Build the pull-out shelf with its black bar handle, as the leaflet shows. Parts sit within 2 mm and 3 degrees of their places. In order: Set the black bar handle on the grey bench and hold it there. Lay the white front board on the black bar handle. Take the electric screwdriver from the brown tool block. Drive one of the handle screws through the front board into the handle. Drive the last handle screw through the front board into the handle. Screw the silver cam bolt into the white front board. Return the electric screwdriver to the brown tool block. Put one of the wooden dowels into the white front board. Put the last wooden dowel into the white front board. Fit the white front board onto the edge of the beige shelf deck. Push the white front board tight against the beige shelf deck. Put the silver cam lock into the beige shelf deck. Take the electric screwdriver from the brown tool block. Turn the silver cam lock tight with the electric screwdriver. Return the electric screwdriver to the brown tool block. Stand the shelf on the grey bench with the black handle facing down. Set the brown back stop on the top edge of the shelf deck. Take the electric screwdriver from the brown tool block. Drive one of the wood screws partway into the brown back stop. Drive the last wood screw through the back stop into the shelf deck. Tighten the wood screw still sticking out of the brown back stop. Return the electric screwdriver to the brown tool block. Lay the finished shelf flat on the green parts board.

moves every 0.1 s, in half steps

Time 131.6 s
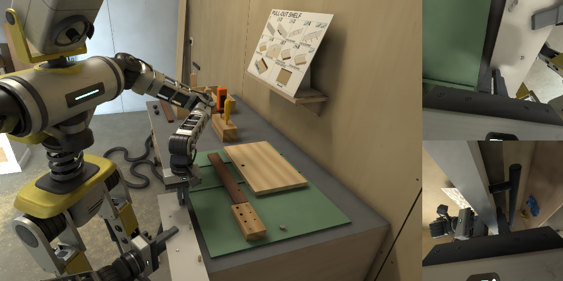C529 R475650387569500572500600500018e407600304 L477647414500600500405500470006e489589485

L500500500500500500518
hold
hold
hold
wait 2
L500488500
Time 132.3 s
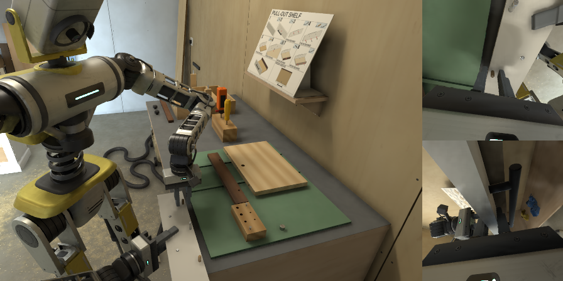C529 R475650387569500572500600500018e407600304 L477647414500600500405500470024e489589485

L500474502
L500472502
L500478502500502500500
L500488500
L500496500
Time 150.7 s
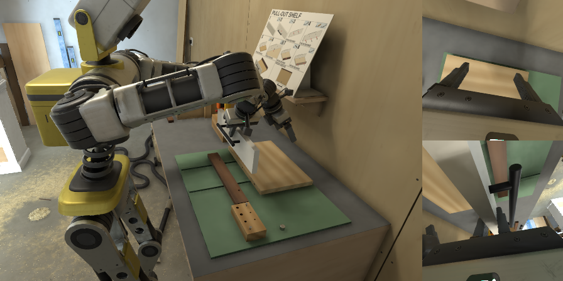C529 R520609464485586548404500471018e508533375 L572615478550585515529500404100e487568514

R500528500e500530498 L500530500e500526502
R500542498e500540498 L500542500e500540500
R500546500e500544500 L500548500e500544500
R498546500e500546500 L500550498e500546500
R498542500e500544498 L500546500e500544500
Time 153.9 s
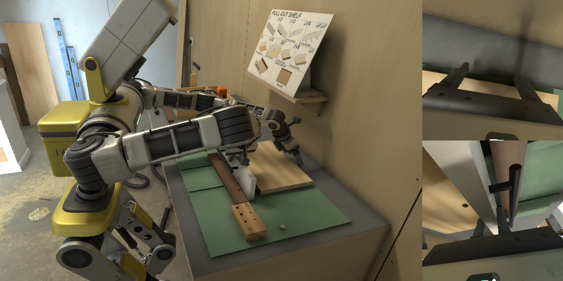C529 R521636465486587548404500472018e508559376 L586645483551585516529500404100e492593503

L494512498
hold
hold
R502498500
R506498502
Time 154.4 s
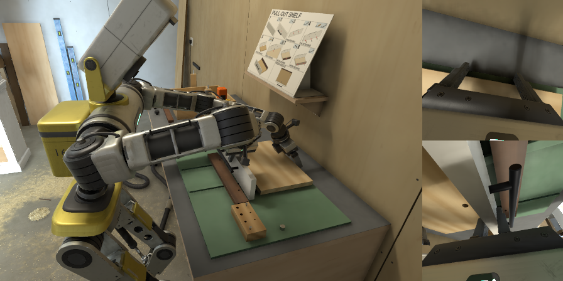C529 R521636465486587548404500472018e508559376 L586647482551585515529500404100e492594503

R510498504
R512498504
R512498504
R512498504
R510498502
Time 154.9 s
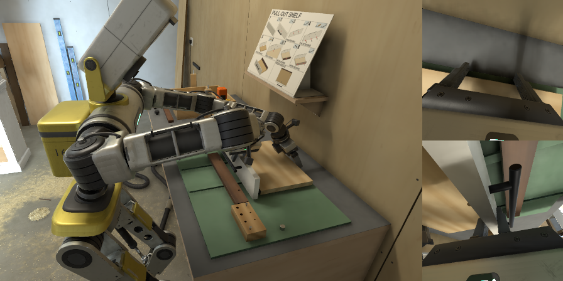C529 R524636466486587548404500471018e508561377 L586647482551585516529500404100e492594503

R506498502
hold
hold
R512498504 L494504498
R520498506 L490508496
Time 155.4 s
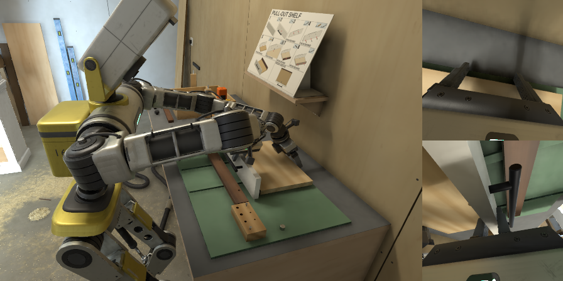C529 R525636466485586548404499471018e509562377 L586647482551584516529500404100e492594504

R524498506 L486512496
R528498508 L484516494
R532498508 L480520492
R536498510 L476524492
L472528490e494504510
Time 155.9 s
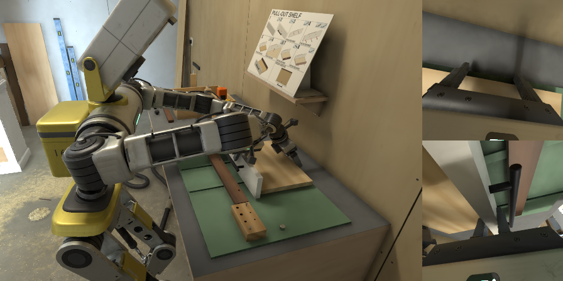C529 R526636467484586548404498471018e509564378 L585646482554582516528500404100e491595505

L470532488
hold
hold
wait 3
R538498506 L466534488
R540498508 L464536488
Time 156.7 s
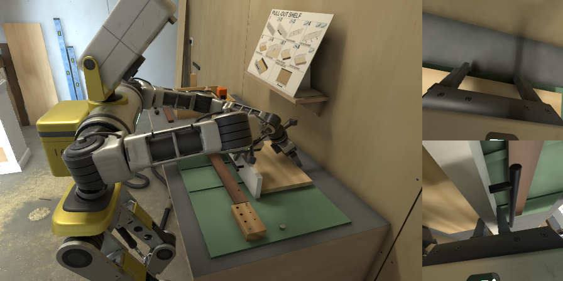C529 R526636467484587548404498471018e509564379 L585646482556581516528500404100e491594506

hold
L464538486
R540498506
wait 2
R528498504 L474530490
R518498502500500498500 L484524494
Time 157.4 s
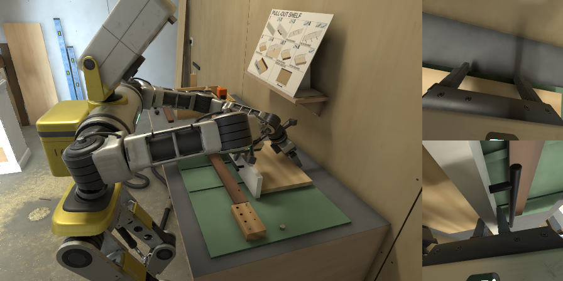C529 R526636467485587548404499471018e509564379 L585646482556582516528500404100e491594506

R510498502500500500500 L494516498
R502498500500500502500 L504508504
R500498500 L504506504e510482490
Le510468498
Le506464502
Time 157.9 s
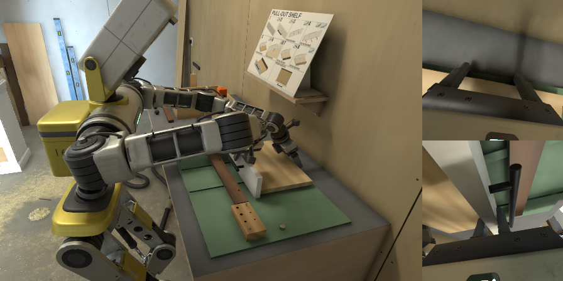C529 R526636467485587548404499471018e509563378 L586647483551585516528501404100e493591504

Le506466500
Le508468496
Le504466496
Le504466494
Le506468490
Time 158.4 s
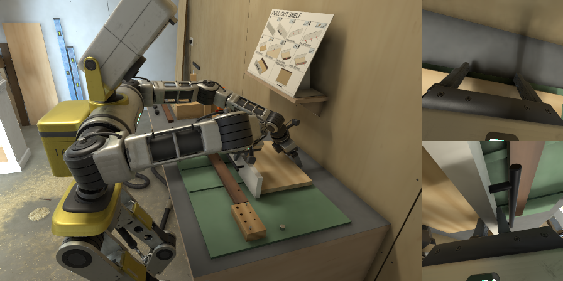C529 R526636467485587548404499471018e509563378 L586647483551585516529500404100e494581503

R500498500500500504512 Le506468488
R500500500 L496500514
L490500538e492486526
L485500558e480488542
R498502500498500500500 L479500564e477490550
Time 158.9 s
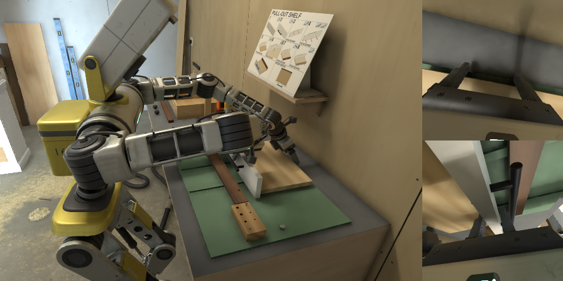C529 R526636467484586548404498472030e509564378 L584647488551585516529500404100e493575507

R498486502500500498500 L481502558e478492542
R498458506e494470498 L487498546e482496532
R488456532510498488500e490462510 L490500526e488500520
R473474576522496470500 L496500512
R463490600528496462500
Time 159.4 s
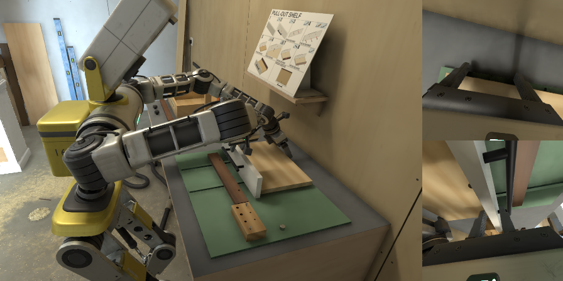C529 R524629473490585552405507471030e507557381 L580647500551585515529500404100e489575514

R463490604532496460500
R469492586528496466500
R477494560520498478500
R492498536512500488500 L496504498500498500500
R512498518504500494500 L490508498500494500500
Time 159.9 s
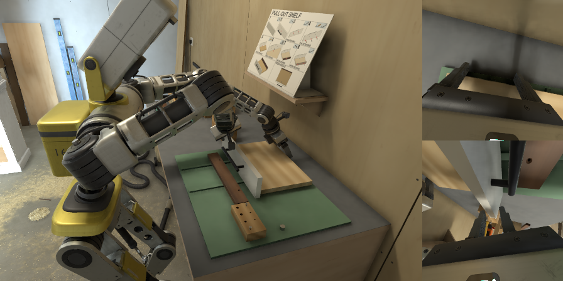C529 R516627496512570571413541474030e497548398 L580647500551585516529500404100e489574514

R522498510 L486510496500492500500
R524500506 L484514494498490502500
R532500508 L480518494496490504500
R540500510 L474524492496488504500
R542500510 L470528492496486506500
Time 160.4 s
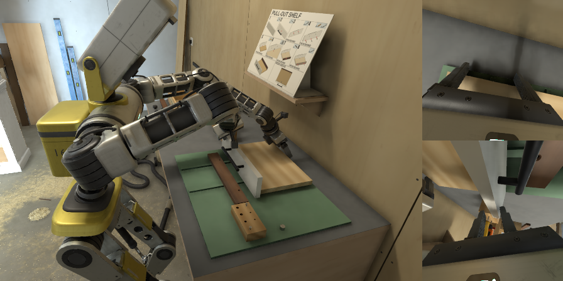C529 R518627497510571570413540472032e501555396 L580646501553583518532501405100e489574515

L466532490494482508500
L464532488
hold
R540496504504506490507
hold
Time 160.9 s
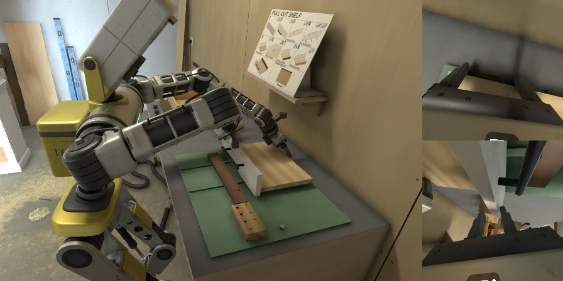C529 R518628498507571570412538471033e502557396 L580646501554581520533502406100e489574515

L466532488492484512500
hold
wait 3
R546496503 L464536488
R502502502500500500500 L502502502500500500500
hold
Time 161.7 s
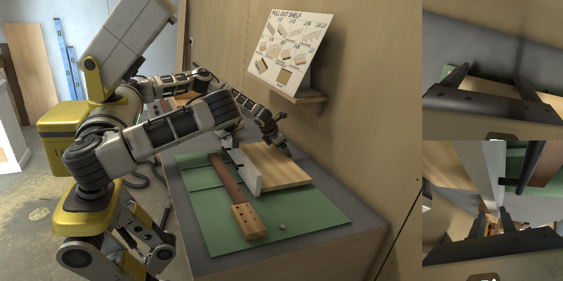C529 R518627497506571570412537470030e502558395 L580646501555581520531503405100e488574515

R502504502500500498510 L498502502
R502500500
R502500500500500500490
hold
hold
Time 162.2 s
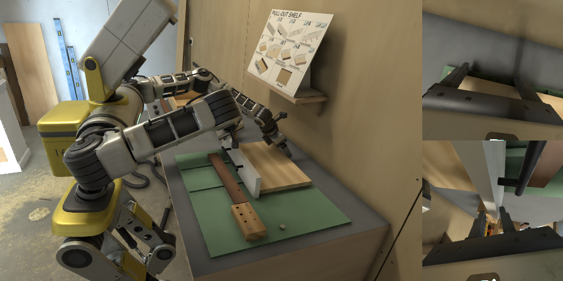C529 R518628498506571570412537470031e502558395 L580646501555581521532502405100e488574515

hold
R500496498502506492500 L498504508498500502500
R496494496504510488500 L498504518496500504460
R496494496502508492500 L492504530494502506460
L490502536494504506460
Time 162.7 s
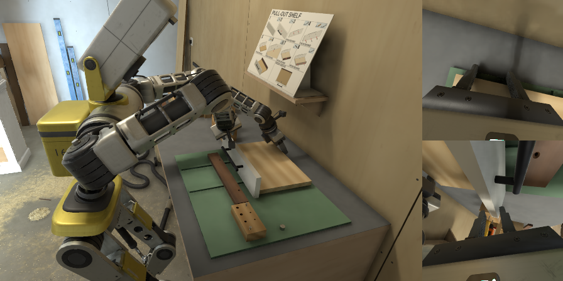C529 R517627497514570570413542475030e496548400 L579647506552584517531501405054e487574517

L490502534496504504482
R502502500 L490504528496504504500
R508500502 L490506514
R514500504 L488506502
R518500504 L488510496
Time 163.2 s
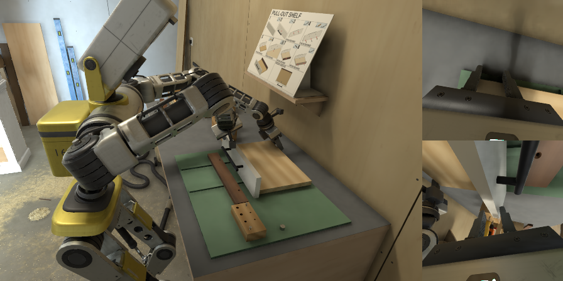C529 R518627497513570570413541475031e498550399 L577647510552584514528499404045e484575522

R522500506 L484514494
R528500508 L480518494
R534500508 L476520492
R540500510 L474524492
R544500509 L470526490e496494504
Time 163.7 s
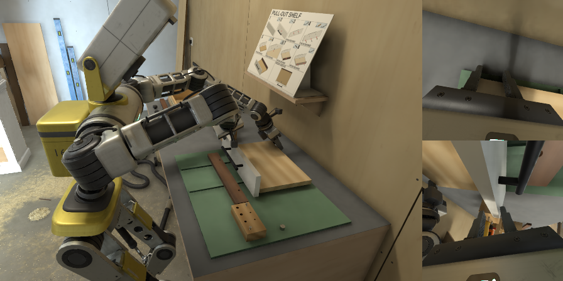C529 R518627498509571570412539473033e501555397 L577646510554583515528499404045e483575523

R546498507 L470528490
R546498503504506490507
hold
hold
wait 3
R550498505
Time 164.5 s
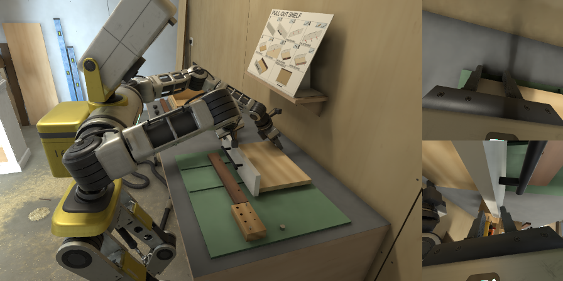C529 R518627498508571570412537472033e502558396 L577646510555582515528499404045e483574523

R556498507
R560498507
R562496505
R562496505
R562498503
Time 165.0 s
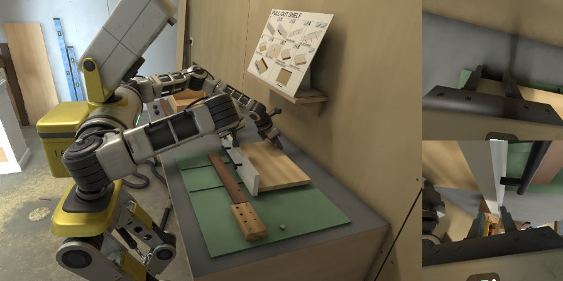C529 R519628499506572570411536471035e503561396 L577646510555582515528499404045e483574523

hold
hold
hold
R568498503
R572498505
hold
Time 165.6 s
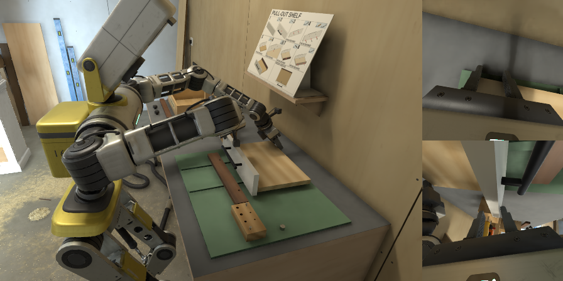C529 R519628500505572570411535470035e503562396 L577646510555582515527499404045e483574523

R572498503
hold
hold
hold
R556496499 L478528494
R542496498504514480500 L484524496496498514500
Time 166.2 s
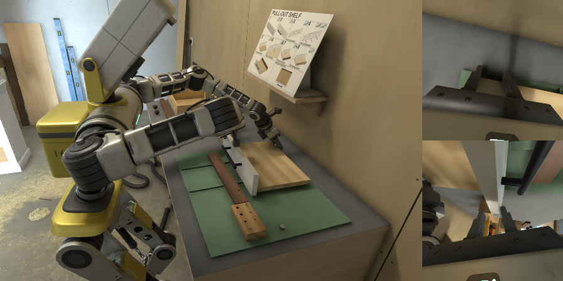C529 R519627500506571570411535471034e503561396 L577646510555582515527499404045e483574523

R528496498504514482500 L490522498
R512498498 L496518500
R500498496502508492500 L502516502496498506500
R490500498500506496500 L506512502498500504500
R490500498
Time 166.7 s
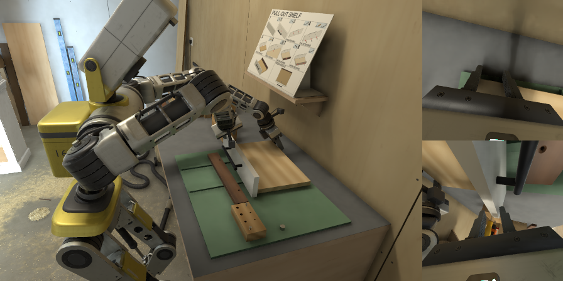C529 R518627499516569570412542478030e495548402 L578647511551585514527500404045e485575521

R494502498 L502500500
hold
L500500500
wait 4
L502500500
hold
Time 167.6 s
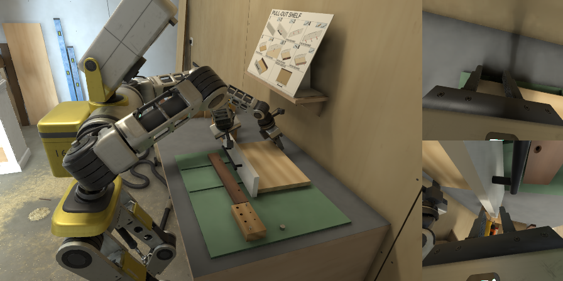C529 R517627498516570570412542478030e494547403 L578647511551585514527499404045e485575521

hold
hold
R506500474 L508502474
R513500442 L515500446
R523498414 L521498422
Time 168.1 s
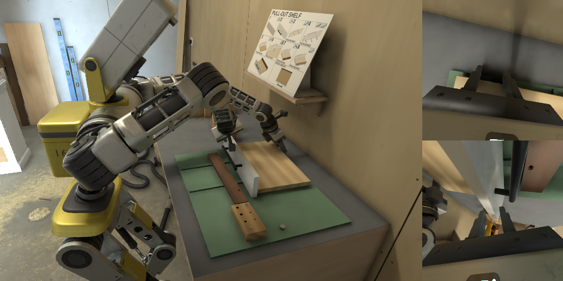C529 R519627490516569570412543478030e494544399 L580647503551585514527499404045e487575518

R527500400 L525498408500502500500e533500442
R529500392 L527500400e535502430
R529502388 L527500398e533506426
R527502388 L527502398e527512420
R527502390 L527500400
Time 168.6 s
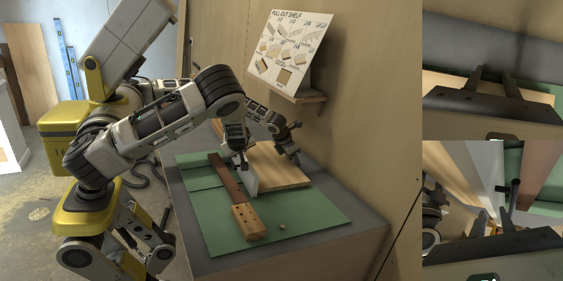C529 R527627460516569570412543478030e501540374 L588647475551585513526499403045e496577498

R525502396e520542362 L525498402500502500500
R525502404e509550370 L523500410
R519500426e499546398 L517498432
R513500450e495536432 L509500456
R516500480e500528466 L502504476500502498500
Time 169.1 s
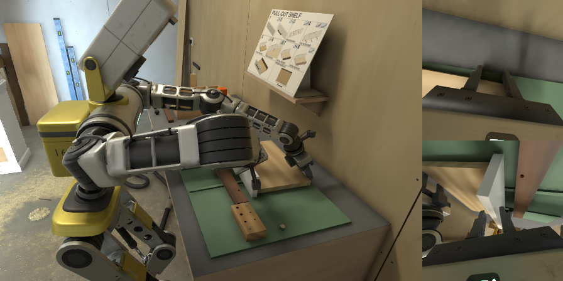C529 R532627440516569570412543478030e503551344 L592647457551585513525500403045e499583476

R520500500e506524490 L494508492
R522502506e506520496 L490508498500502500500
R524500506e506520500 L486512496
R532500508e506518504 L484516494
R538500508e506516504 L480520492500504504500
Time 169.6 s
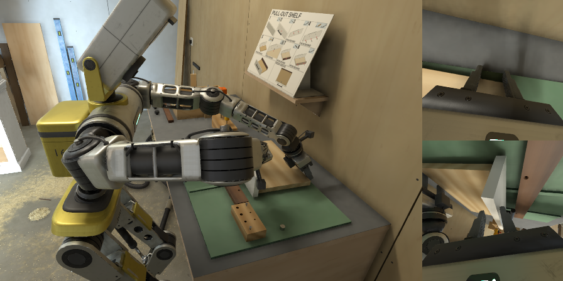C529 R535627440513571569411540476033e504557341 L592646456554583513525499403046e499582478

R542500510e508516510 L476522490
R548500511e508512514 L474526490500504508500
R548500511504506492507e506506514 L474528488
hold
R544500509506508486500
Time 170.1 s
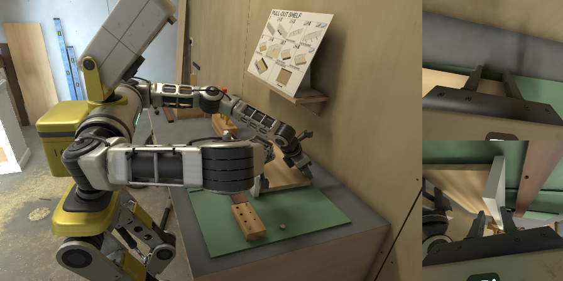C529 R535627440509572569410536474034e505561341 L591646456555582513524499403046e499581480

hold
hold
R550500511
R556500513
R558500513
R560500515 L474530488
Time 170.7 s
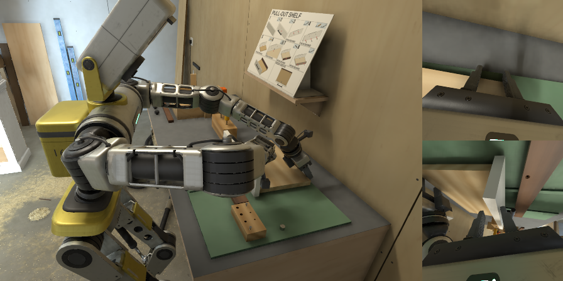C529 R536627440508572569410535474034e505562341 L591646457556582513525499403046e499581480

R560500513
hold
hold
hold
hold
R536498506506508482500 L480526486
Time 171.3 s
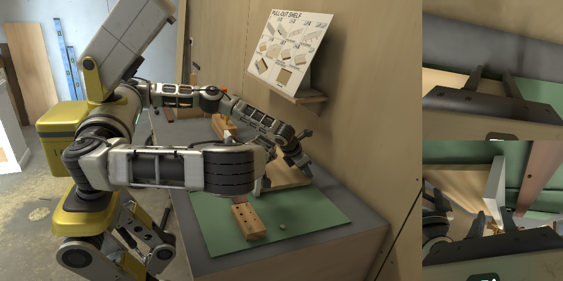C529 R536627441507572569410534473035e505563342 L592646457556582514525499403046e499581480

R518498502506506482500 L490522490498502514500
R502498500 L500516494
R490498500504502490500 L506510502500500508500
R484498516 L502506516
R480500540500498500500 L496498532
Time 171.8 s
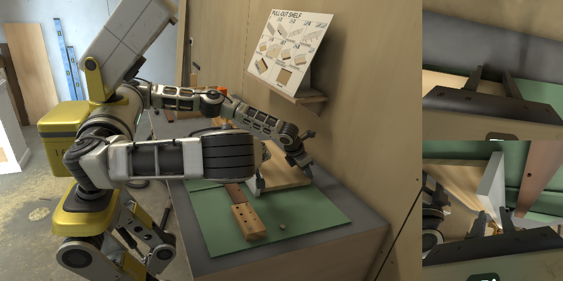C529 R534627442514569571413543476030e504556343 L593647458551585513525500403045e499584476

R479500570 L489496556
R475500590 L481500578
R469500604 L475502596e485474596
R469500610 L471500604e477470594
R469500612 L471500604
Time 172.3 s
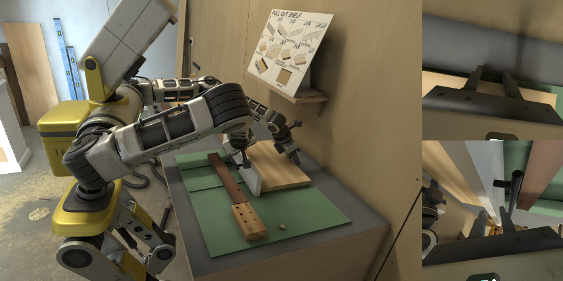C529 R527627467513569571413542475030e505547371 L587647480551585513525500403045e496577499

R469500610 L471502604
R469500606 L473502600
R471500596 L475500592
R479500574 L481500570
R489498550e490510526 L487502548e482494526
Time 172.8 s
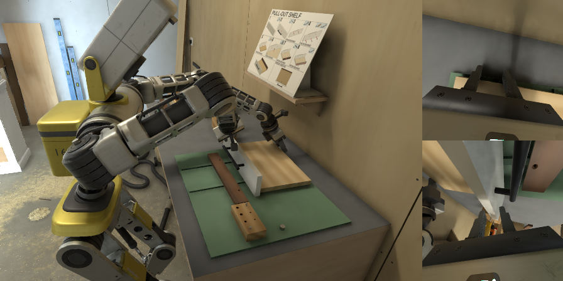C529 R519627495514569571413542475030e499549396 L580647507551585513525500403045e487576518

R502498528e496514520 L488506522500498500500
R516500512 L488506506
R522502506 L490508498
R528500504 L488512496500498502500
R534500506 L484516494
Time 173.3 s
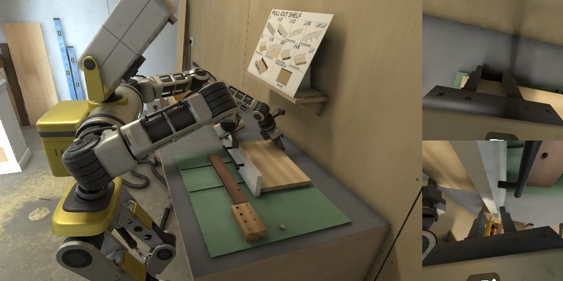C529 R520627498511570570412540474032e500554397 L579647509553584514526500403045e485575520

R542500508 L480520494
R550500507 L476522492
R554500505 L472526492498496508500
R554498503502506490507
R554498501 L472528492
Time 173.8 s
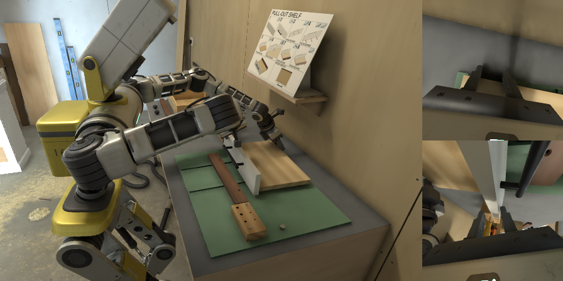C529 R520627499507571570411536471034e503561396 L578646509555582514526500403045e485575521

R554498501
hold
hold
R560498503
R566498503
R570498503
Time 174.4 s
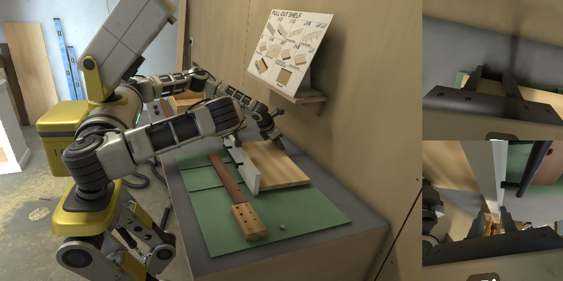C529 R521627499505572570411535470035e503562396 L578646509555582514526500403045e485575521

R572498503
R572498501506512482500
hold
hold
hold
hold
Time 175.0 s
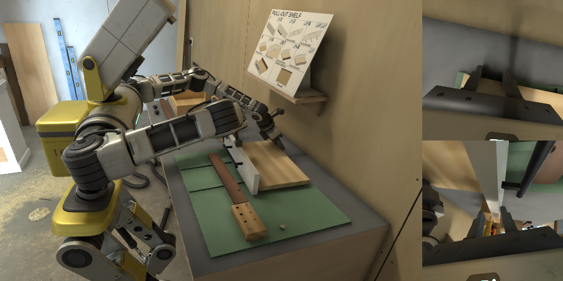C529 R521627500505571570411535471035e503564396 L578646509556582514525500403045e484575521

R552498499502508486500 L486524496496498512500
R532498500502506490500 L498514498496500512500
R510498500502502496500 L500496500496500510500
R490492498500498500500 L500476502498500508500
R488464498 L502454502e498476500
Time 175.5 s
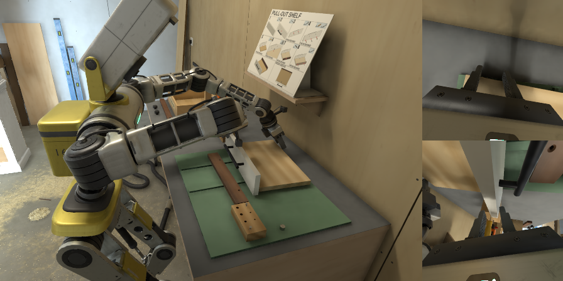C529 R520626500505571570411535471030e503562395 L580642509551585512523500403045e485574520

R490440498 L502450500e498472500
R498440500500500502500 L500470500e496484502
R500454500 Le500496500
R502474500
R500492500
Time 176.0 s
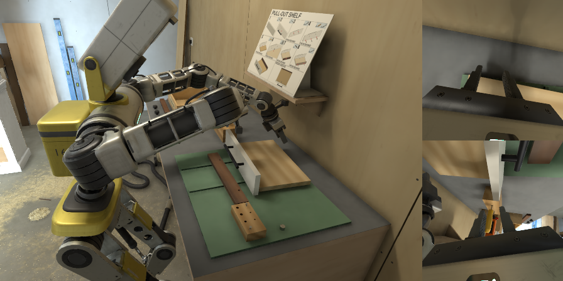C529 R520614500504571570411534471030e502555393 L580637509551585512524500403045e485570521

hold
hold
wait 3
R502502486492490496506 L478484502504514504500
R504504470482476490500 L454466507510530508500
R507504454472464486500 L432446513514544514500
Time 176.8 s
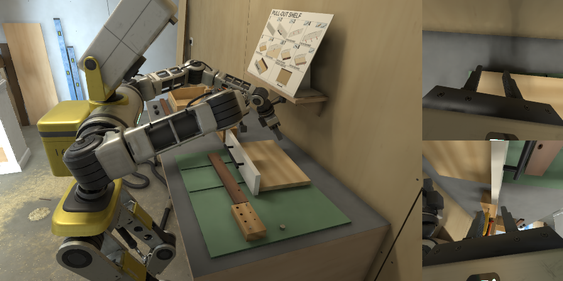C529 R520614497501575566415535461036e503557392 L575633510550586510513504401045e481568525

R511506442464456484500 L416436515518554518500e439456553
R515508434458448480500 L410432515520558518500
R515508428456444481500e488490520 L412436515520556518524
R517508424454442481500 L426448513516546518500
R519504422456440479500 L440456511512536514500
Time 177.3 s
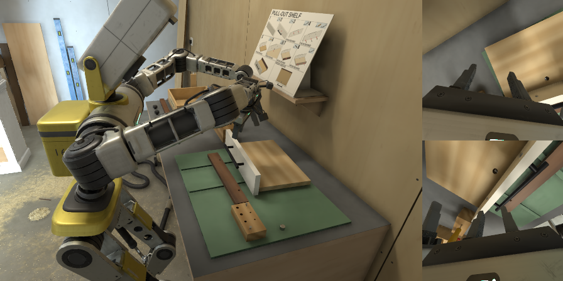C529 R525616476493596525457520412036e502556395 L551615514538592503460520411069e464559538

R523504420462438478500 L442456511512536514500
R525504416468434482500 L436452513514540514500
R529506412476430486500e508484464 L438454513514540514500
R531506410486428490500 L442456513514538514500
R531504410494426494500 L442456511512536514500
